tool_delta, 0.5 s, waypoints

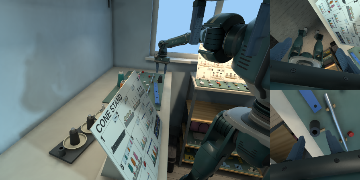R 217 378 1166, 1 100 1, -88 1 47, 52. L 161 38 304, 0 100 0, -46 0 89, 110. Base. Camera 1295, 1 42 91, 100 -3 0

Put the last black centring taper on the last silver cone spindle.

R503501543 L500500500 B500500500
